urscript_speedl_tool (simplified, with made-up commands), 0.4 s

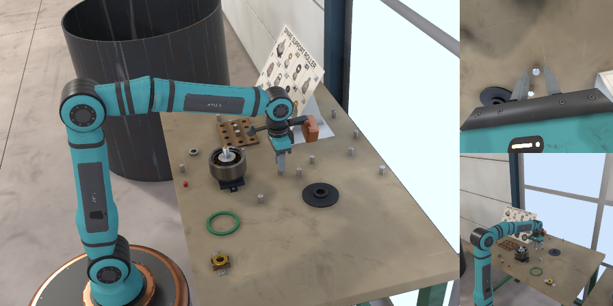R 62 1019 1328, 0 100 0, -20 0 98, 31. Base. Camera 1063, -6 59 81, 100 10 0

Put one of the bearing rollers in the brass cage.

speedl(in_tool([0.000, 0.000, 0.008, 0.00, 0.00, 0.00]), a=5)
rq_move(184)
set_base([0.000, 0.000, 0.000])
